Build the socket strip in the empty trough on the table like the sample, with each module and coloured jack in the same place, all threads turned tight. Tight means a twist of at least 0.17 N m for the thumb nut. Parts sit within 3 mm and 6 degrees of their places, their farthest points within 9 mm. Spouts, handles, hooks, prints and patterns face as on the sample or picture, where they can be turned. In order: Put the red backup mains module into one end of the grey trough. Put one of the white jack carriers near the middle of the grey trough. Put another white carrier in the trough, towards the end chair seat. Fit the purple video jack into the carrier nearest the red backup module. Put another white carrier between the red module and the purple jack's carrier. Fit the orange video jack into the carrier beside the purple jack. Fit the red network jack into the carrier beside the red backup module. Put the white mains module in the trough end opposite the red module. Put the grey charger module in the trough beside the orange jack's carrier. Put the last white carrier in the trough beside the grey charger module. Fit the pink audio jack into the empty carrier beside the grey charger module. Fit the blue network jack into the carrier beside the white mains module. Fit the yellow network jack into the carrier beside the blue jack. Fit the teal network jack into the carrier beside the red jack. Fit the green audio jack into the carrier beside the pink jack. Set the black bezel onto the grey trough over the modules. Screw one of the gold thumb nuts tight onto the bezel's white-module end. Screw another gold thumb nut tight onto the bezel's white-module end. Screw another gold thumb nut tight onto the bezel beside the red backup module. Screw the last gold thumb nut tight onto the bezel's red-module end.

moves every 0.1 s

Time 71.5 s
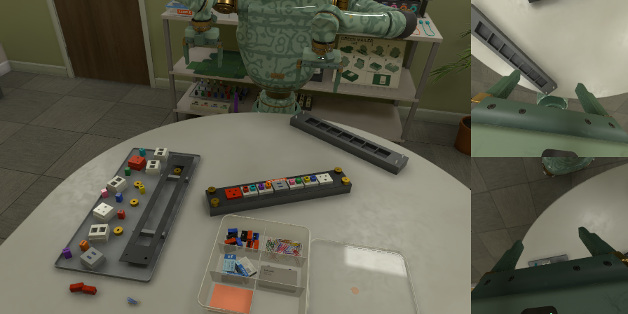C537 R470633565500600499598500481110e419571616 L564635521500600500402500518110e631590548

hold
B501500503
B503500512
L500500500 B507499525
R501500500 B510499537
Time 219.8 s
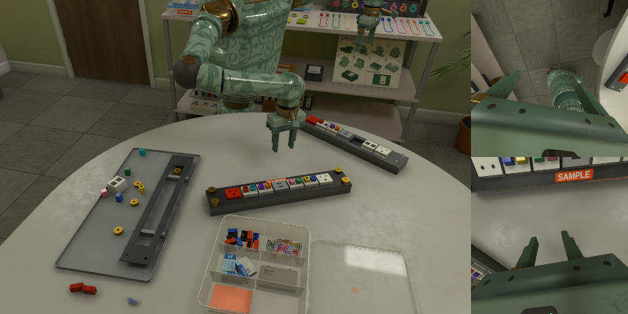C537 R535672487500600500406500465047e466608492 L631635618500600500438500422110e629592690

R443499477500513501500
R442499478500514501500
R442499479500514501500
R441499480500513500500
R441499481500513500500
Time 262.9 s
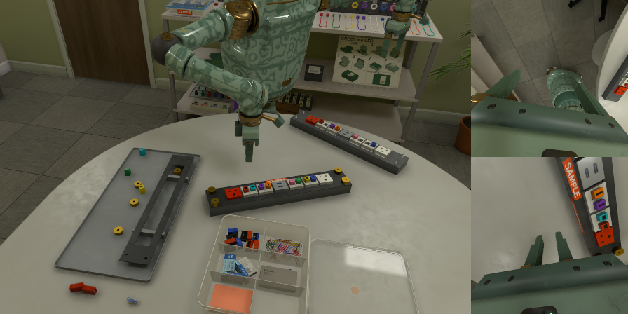C537 R507672476500600500503500400025e446598512 L654635602500600500428500430110e661592673

R440499485500487501500
R440499485500487501500
R440499484500486500500
R439499484500486500500e486492518
R440499484500486500500e489495515
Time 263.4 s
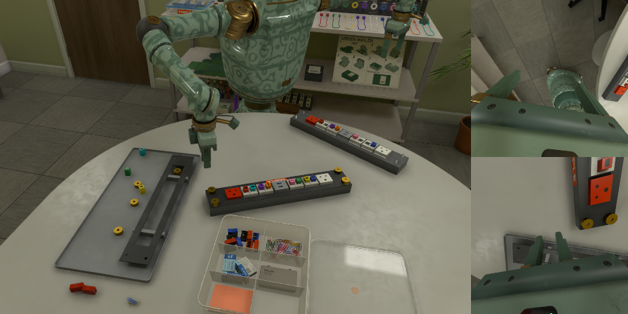C537 R474672467500600500527500404025e436590523 L654635602500600500428500430110e661592673

R441500484500486501500e493496510
R440500484500486501500e496497506
R440500485500487501500
R440499485500489500500
R446505486500492500500
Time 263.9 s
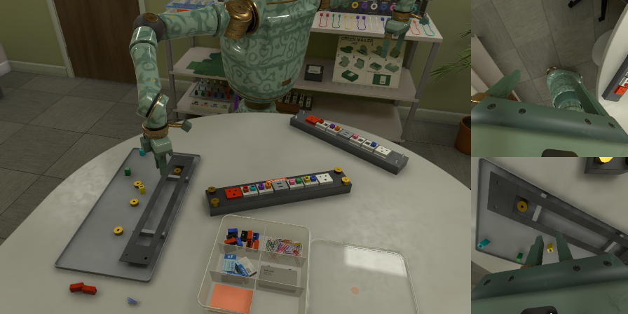C537 R442672459500600500549500413025e434589526 L654635602500600500428500430110e660592673

R457515489500495501500
R472520492500497501500
R487519496
R497514499
hold
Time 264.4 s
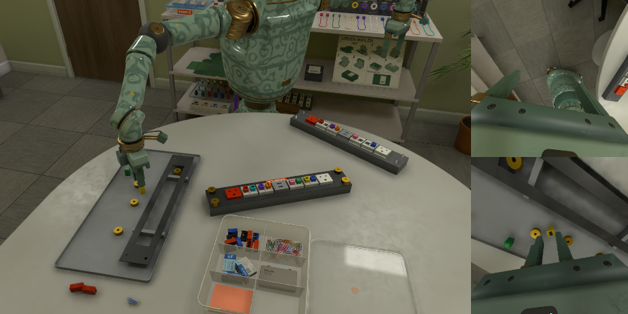C537 R429680455500600500554500416025e438594520 L654635602500600500428500430110e660592673

hold
R500500500
hold
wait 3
R501499501
hold
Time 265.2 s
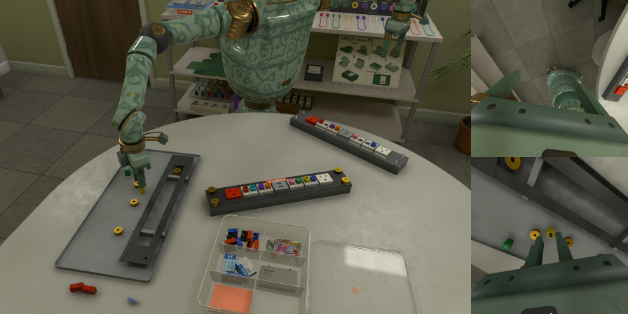C537 R429680455500600500554500416025e438594520 L654635602500600500428500430110e661592673

hold
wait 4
R501502499500499500500
R502504498
R501509499500499500500
R500512500
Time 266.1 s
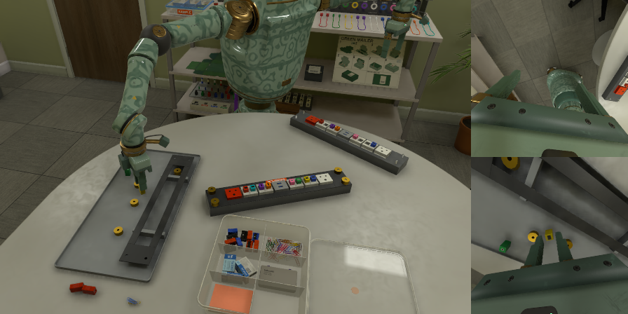C537 R429683455500600500555500416025e439595519 L654635602500600500428500430110e660592673

R500509501
hold
hold
R500499500500500500482
hold
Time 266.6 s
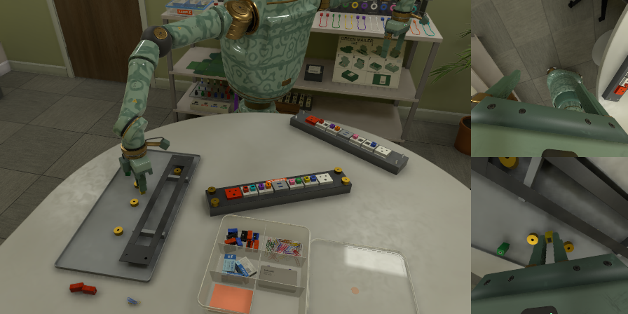C537 R430685455500600500555500416014e440596518 L654635602500600500428500430110e660592673

hold
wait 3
R500489500
R501477501
R509465503500501499500
R521459505500502500500e486487519
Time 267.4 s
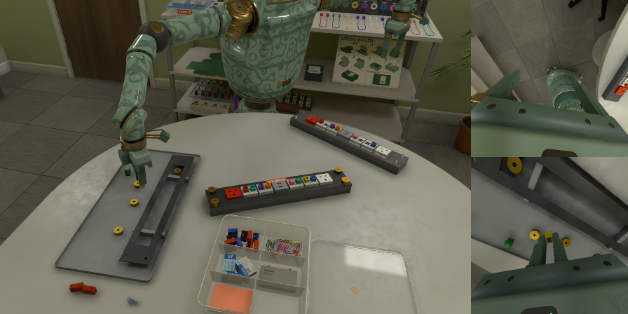C537 R431676455500600500554500416014e437592521 L654635602500600500428500430110e661592673

R538467510500504500500
R553482513500507500500
R561493515500510500500
R563498516500513499500
R563500517500514499500
